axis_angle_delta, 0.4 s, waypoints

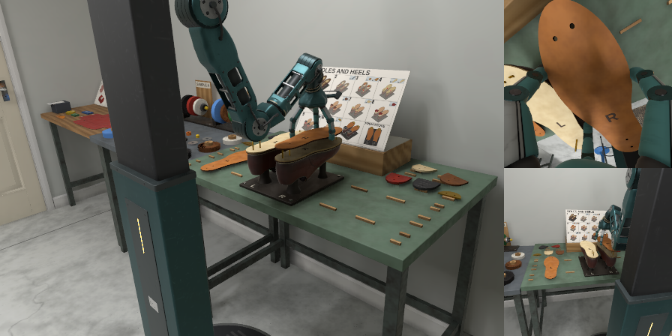R 486 -21 184, 0 0 -100, -87 -50 0, 132, tips 0 -75 153, 66 38 153, -63 36 153. Base. Camera -530 -833 553, 62 70 -35, 73 -68 -6

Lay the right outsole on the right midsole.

position: 0.0 0.0 -0.9; rotation: 0.00 0.03 -1.00 0.5; gripper: 11.7; thumb: 0.1 0.4 0.0; index: -0.7 -0.8 0.2; middle: 0.7 0.0 0.1
base: 0.0 0.0 0.0
